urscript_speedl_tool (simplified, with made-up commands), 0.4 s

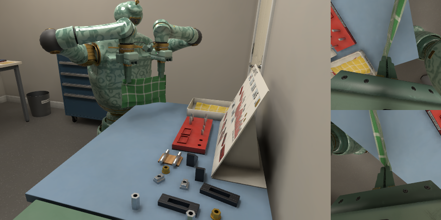R -160 235 987, 1 100 0, 63 0 -78, 2. L -17 237 1100, 0 100 0, -62 0 78, 2. Base. Camera 430, 1 36 93, 100 -2 0

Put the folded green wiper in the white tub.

right: speedl(in_tool([0.000, 0.000, 0.000, 0.00, 0.00, 0.00]), a=5)
right: rq_move(249)
left: speedl(in_tool([0.000, 0.000, 0.000, 0.00, 0.00, 0.00]), a=5)
left: rq_move(248)
set_base([0.021, 0.267, -0.369])
